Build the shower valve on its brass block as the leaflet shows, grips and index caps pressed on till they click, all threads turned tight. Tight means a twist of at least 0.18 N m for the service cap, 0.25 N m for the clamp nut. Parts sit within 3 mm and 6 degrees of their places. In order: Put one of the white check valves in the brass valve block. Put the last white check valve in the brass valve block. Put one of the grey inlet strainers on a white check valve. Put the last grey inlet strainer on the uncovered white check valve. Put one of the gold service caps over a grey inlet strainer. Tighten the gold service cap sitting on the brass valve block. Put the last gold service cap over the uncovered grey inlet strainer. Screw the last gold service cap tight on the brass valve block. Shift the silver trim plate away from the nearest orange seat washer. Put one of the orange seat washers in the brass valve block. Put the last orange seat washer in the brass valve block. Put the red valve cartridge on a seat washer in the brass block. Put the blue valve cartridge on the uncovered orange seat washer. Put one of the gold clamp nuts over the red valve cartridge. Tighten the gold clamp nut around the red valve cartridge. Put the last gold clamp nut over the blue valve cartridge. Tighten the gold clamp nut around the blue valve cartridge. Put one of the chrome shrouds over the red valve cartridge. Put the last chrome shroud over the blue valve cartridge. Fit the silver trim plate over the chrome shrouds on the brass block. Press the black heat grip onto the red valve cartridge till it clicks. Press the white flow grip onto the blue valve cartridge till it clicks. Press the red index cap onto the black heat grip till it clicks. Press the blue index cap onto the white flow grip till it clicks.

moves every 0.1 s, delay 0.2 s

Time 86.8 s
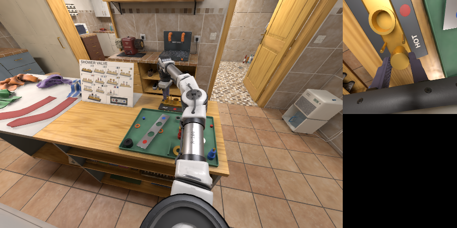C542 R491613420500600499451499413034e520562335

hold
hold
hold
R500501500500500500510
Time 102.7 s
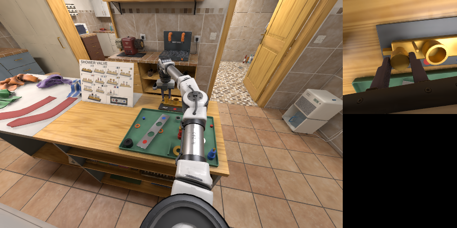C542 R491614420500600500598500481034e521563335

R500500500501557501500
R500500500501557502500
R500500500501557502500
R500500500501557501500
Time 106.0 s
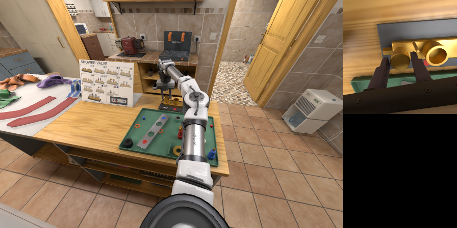C542 R491614420500600500600500502040e522564335

hold
R500499500500501500460
hold
hold
hold
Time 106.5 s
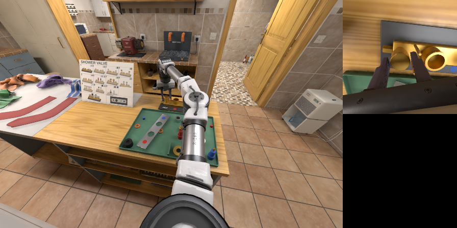C542 R491614420500600500599500511040e522564335

hold
hold
R500500500500503501500
R500500500500521501500
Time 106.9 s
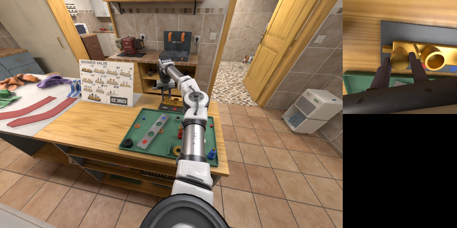C542 R491614420500600500599500511034e522564335

R500500500500540501500
R500501500500550501500
R500500500501552501500
R500500500501552501500
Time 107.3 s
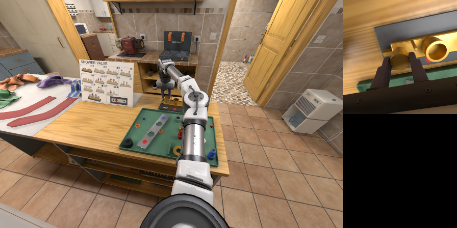C542 R491614420500600500596499473034e522564335

R500500500501552502500
R500500500501552502500
R500500500501552502500
R500500500501552501500
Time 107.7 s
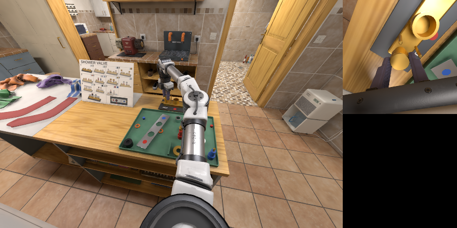C542 R491614420500600500551500414034e522563335

R500500500501549501500
R500500500500531501500
R501500500500513500500
hold
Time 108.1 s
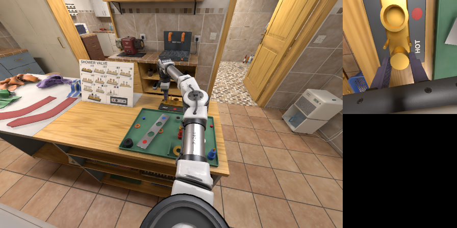C542 R491614420500600500483500401034e522563335

hold
R501500500500501500515
hold
hold
hold
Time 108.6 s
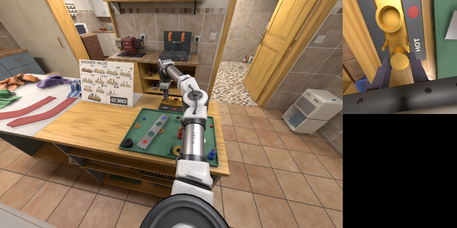C542 R491614420500600500479500402034e521563335

hold
hold
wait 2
R500490499500494500500
R501481496500486500500
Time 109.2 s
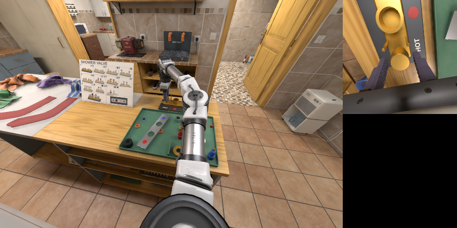C542 R491614420500600500478500402049e521563335

R506478485500478500500
R512483471500473500500
R518492458500468500500
R521500449499464500500
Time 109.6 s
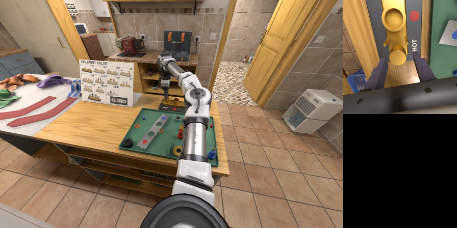C542 R492608417500600500497500400049e525559334

R522506446499462499500
R522509445499461499500
R522511445499461500500e549509467
R521513446499461500500
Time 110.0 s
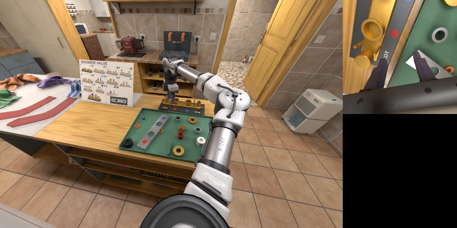C542 R500606398500600501545501411049e550555322

R520513448498461500500
R518513452498462500500
R516512460499467500500
R513511469499472500500
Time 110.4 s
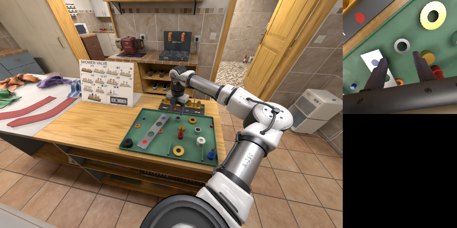C542 R509611375500600501586500449049e569559307

R508510479499479500500
R504509487499485500500
R502506494
hold
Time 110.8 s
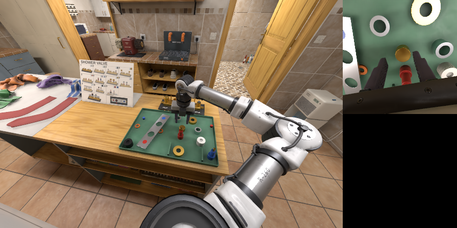C542 R514616362500600501599500489049e578563297

R500500500500500500500
hold
R500502500500498500500
R501511500500492500500
R501519500500487500500
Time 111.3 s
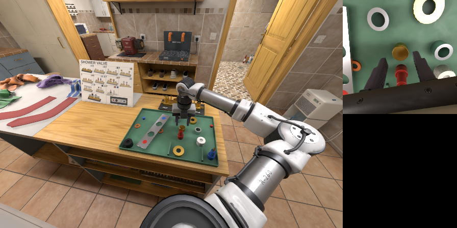C542 R515617360500600500600500495049e578564296

R501520500500490500500
R501515500
R500508500500499500500
hold
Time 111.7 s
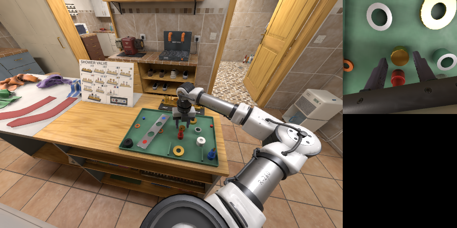C542 R515623360500600500600500509049e579567296

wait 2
R500500500500500500460
R500500500500500500460
R500500500500500500460
hold
R500500500500500500460
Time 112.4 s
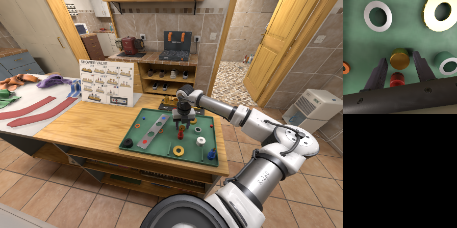C542 R515625360500600500600500510049e579568296

R500500500500500500466
hold
hold
R502495502500496500500
R505487507500489500500
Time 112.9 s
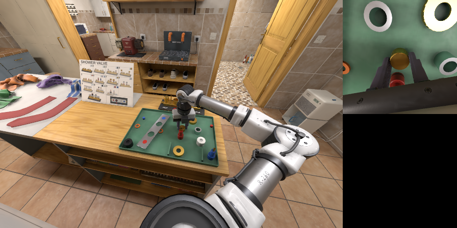C542 R515625360500600500600500509034e579568296

R510480516500481500500
R516477526500474500500
R523476536500468499500
R529474545500463499500
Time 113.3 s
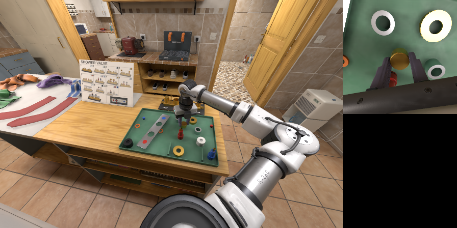C542 R518619365500600500596500529034e579567297

R532473550500459499500
R533474551501458499500
R533477551501458499500
R533480550501458499500
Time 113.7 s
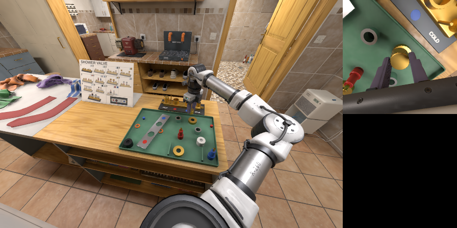C542 R530609383500600499566501575034e573564304

R529490545501461499500
R523503535501466499500
R515514523501473498500
R507518511500480498500
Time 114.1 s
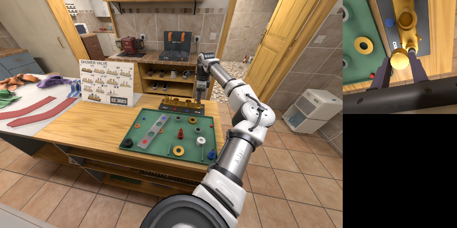C542 R543603403499600500514501599034e562562315

R502514503500488499500
R501508500500495500500
hold
R500501500
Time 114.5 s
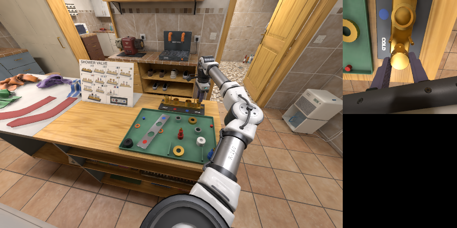C542 R546609407500600500489500599034e557565319

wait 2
R500501500
R500503500500497500500
R500504500500484500500
R500504501500470500500
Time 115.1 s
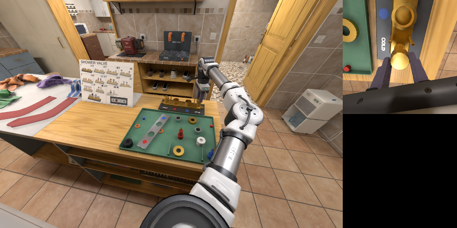C542 R546610407500600500488500599034e558565319

R499503500500458500500
R499502500500451499500
R500500499500448499500
R500500499499447499500
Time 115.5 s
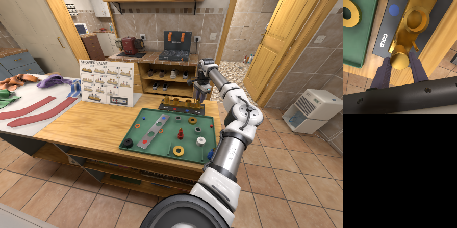C542 R546611407500600500451500587034e558566319

R501500500499447499500
R501500501499451499500
R500500501500469500500
R500500500500488500500
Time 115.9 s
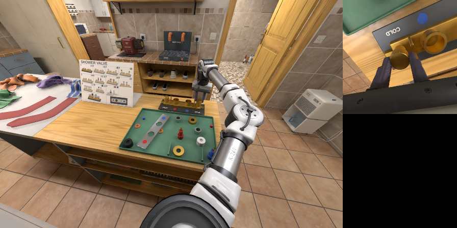C542 R546612407500600500404500529034e558566319

hold
hold
hold
R500501500
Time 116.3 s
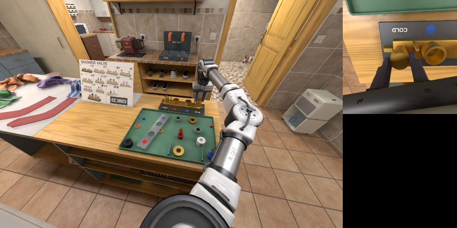C542 R546612407500600500400500501034e558566319

R500502500500504500500
R500502500501523500500
R500501500501544500500e501503500
R500501500500554501500
R500501500500556501500
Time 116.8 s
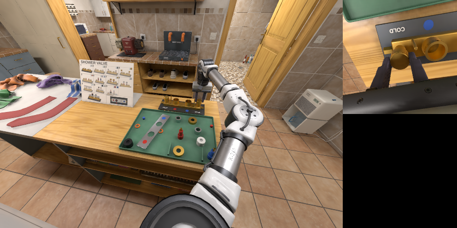C542 R546612407500600500403500523034e558567319

R500501500501557501500
R500501500501557501500
R500501500501557501500
R500501500501557501500
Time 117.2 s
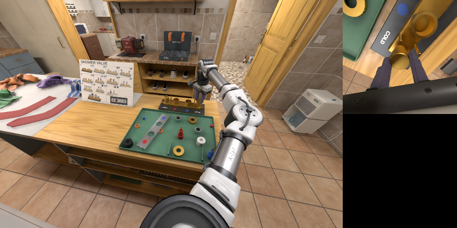C542 R546612407501600500451500587034e558567319

R500501500501557501500
R500501500502557501500
R500501500502557501500
R500501500501557500500
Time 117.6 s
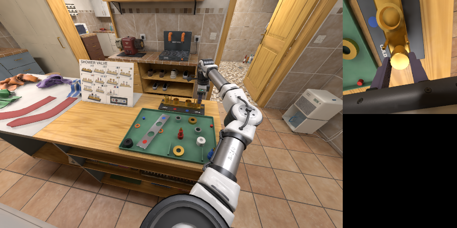C542 R546612407500600499532501595034e558566319

R500501500501557500500
R500501500501557500500
R500501500501557500500e501503500
R500501500501557500500
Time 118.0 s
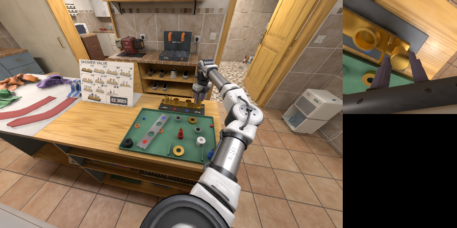C542 R546612407500600500592500540034e558566319

R500501500501557501500
R500501500501557501500
R500501500501557501500
R500501500500557501500
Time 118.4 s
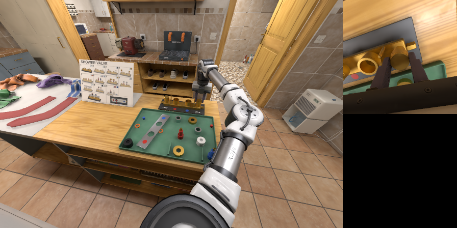C542 R546612407500600500591500459034e558566319

R500501500500557501500
R500501500501557501500
R500501500501557501500
R500501500501557501500
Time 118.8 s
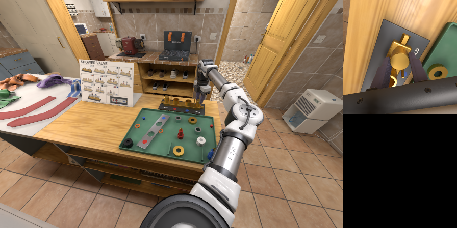C542 R546612407500600499531499405034e558566319

R500501500501557501500
R500501500501556501500
R500501500501556500500
R500501500501553500500
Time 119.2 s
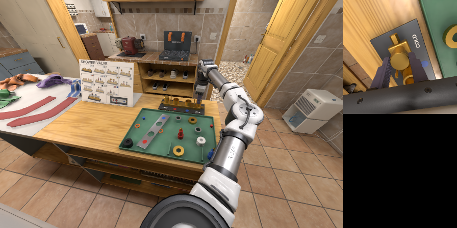C542 R546612407500600499451499413034e558565319

R500501500501534500500
R500501500501513500500
hold
hold
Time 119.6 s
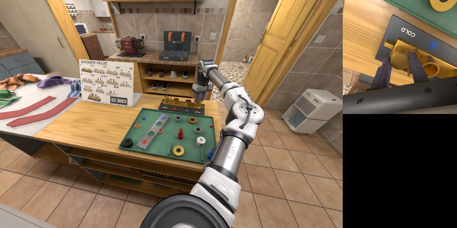C542 R546612407500600500410500456034e558564319

R500501500500500500510
R500501500500500500506
hold
hold
R500500500500496499500
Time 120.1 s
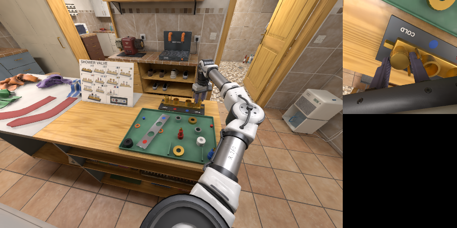C542 R546613407499600500410499457043e558564319

R500500500500476499500
R500499500500455500500
R500499500500445500500
R500500500500444499500
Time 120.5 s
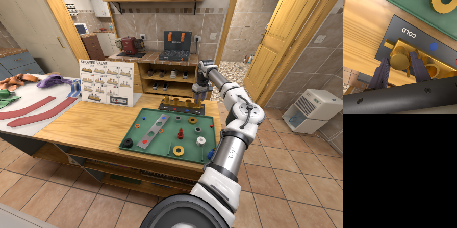C542 R546613407500600500416500445040e558564318

R500501500499443499500
R500500500499443499500
R500500501500443499500
R500500500500443500500
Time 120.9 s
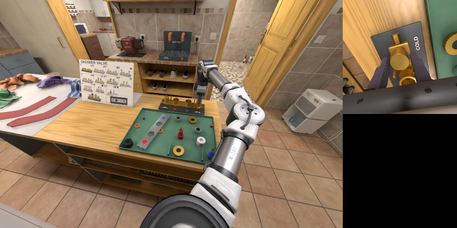C542 R546613407500600500483500402040e558565318

R500500500499443500500
R500500500499443499500
R499500500500443499500
R500500500500443499500e501505501
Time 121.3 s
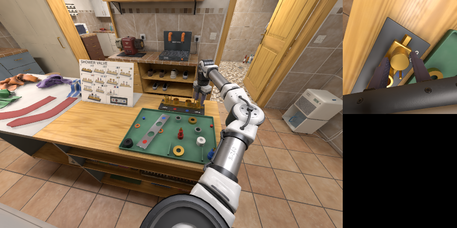C542 R546613407500600500561500421040e558565319

R501500500500443499500
R500500500499443499500
R500500500499443499500
R500500500499443500500
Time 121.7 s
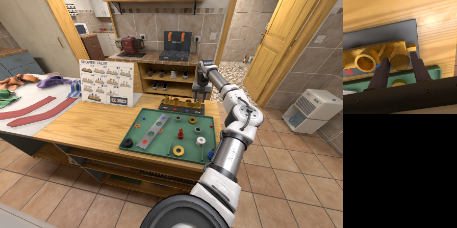C542 R546613407500600500600500492040e558567319

R500500500500443500500
R500500500500443500500
R500500500500443499500
R500500500499443499500
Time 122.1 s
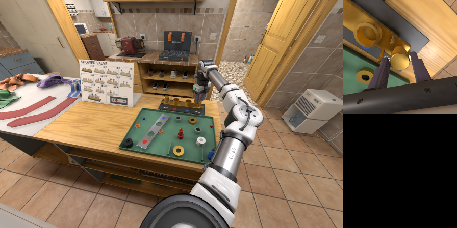C542 R546613407500600500573500569040e558567319

R500500500499443499500
R500500500499444499500
R500500500500444500500
R500500500499443500500
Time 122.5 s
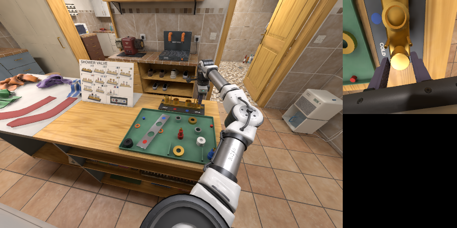C542 R546613407500600500498500600040e558567319

R500500500499443499500
R500500500500443499500
R500500500500443499500
R500500500499447499500
